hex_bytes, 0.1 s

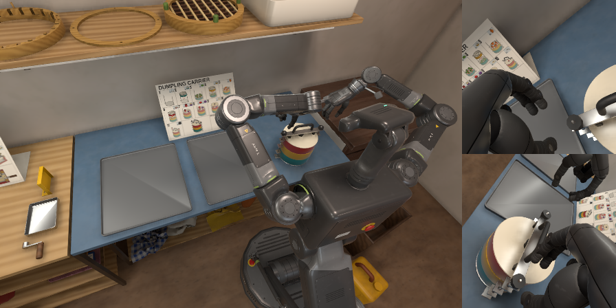R 509 713 822, -1 100 0, -97 -1 -24, 38, tips 15 20 124, 23 73 126, 7 74 125, -10 40 66, -21 39 59. L 285 713 764, -1 100 0, 38 0 -93, 38, tips 15 -20 124, 24 -73 125, 6 -73 125, -10 -40 66, -22 -39 59. Base. Camera 985, 4 78 63, 100 -5 0

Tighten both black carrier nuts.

87E73D7C68008008009AE8008008008008008008008008008008008008008008007298707C380180085C9C3800800800800800800800800800800800800800800800800800800
